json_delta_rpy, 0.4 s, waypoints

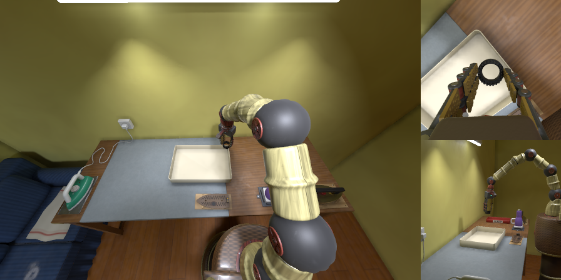R 645 119 245, 12 -8 -99, -56 -83 0, 48. Base. Camera 56 197 968, 64 3 -77, 5 -100 0

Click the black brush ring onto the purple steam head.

{"arm": {"position": {"x": -96.5, "y": -114.8, "z": 41.1}, "rotation": {"roll": -0.3, "pitch": 0.6, "yaw": 2.8}, "grip": 0.29}, "base": {"forward": 0.0, "left": -0.2, "turn_left": 0.0}}
